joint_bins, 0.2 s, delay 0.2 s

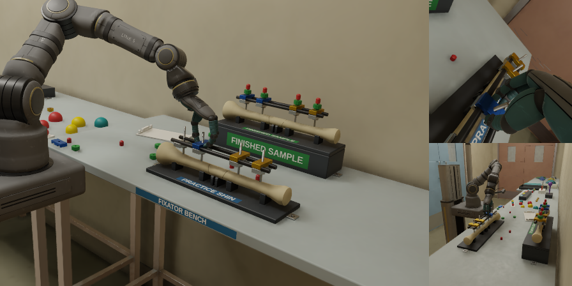R joints -33 47 -88 114 34 37 25, 358 -315 107, 0 0 -100, 1 -100 0, 19, tips 13 22 105, 20 54 105, 5 54 105. Torso joints 528. Base. Camera -409 -929 423, 76 57 -31, 62 -78 7

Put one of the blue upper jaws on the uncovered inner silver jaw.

126 127 124 126 126 132 128 93 128 125 128 128 129 128 128 131 128 128 128 128 128
